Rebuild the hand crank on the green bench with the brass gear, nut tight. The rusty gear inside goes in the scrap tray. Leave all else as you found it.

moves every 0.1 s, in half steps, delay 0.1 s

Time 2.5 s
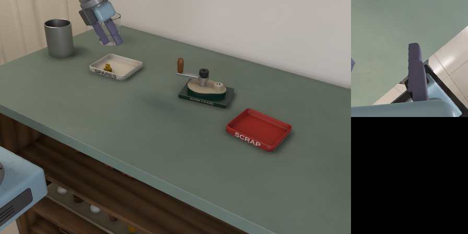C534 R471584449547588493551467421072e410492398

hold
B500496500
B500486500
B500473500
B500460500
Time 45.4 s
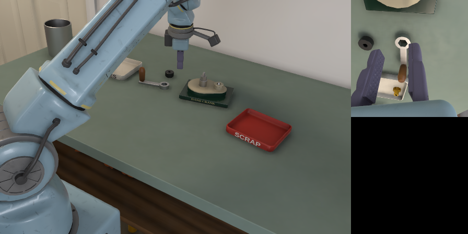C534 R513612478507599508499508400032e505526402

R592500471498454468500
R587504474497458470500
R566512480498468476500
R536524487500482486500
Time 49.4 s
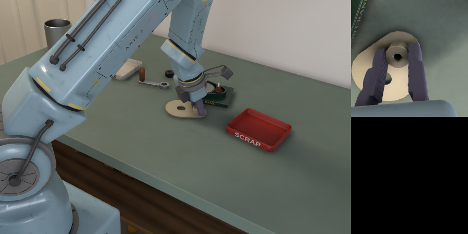C534 R525631450531594515544500410026e506521391

hold
R500500500500500500510
hold
hold
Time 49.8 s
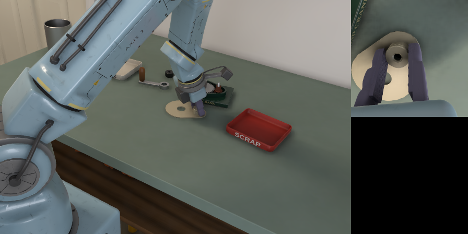C534 R525631450532594515544500410029e506521391

hold
R502492498
R502476498e497490484
R505456503500500500488e492480477
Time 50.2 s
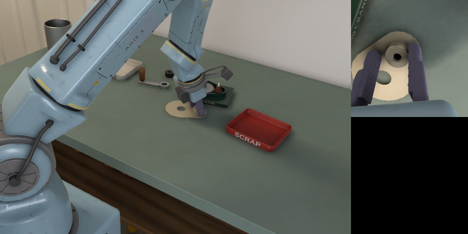C534 R525631450532594515544500410036e506521391

R511436514e483476475
R519436535e490486488
R531450559502500498500e504508509
R539474572
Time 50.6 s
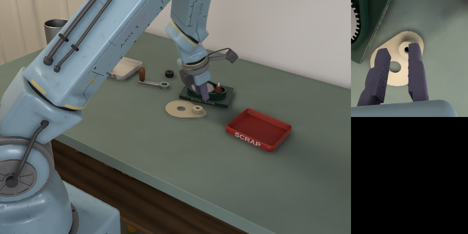C534 R527619454532594515544500410024e504517387

R542492576
R536500563
R524504544500498498500
R512504524
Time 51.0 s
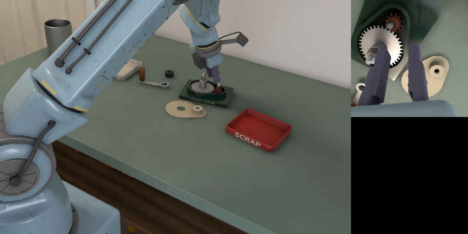C534 R536616469532593516544500410024e507524394

hold
hold
hold
hold
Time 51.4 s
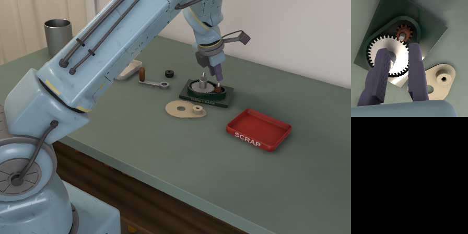C534 R538616472533593516544500410024e508526397

R507512505
R514522508
R516532507
R509534504502500500500
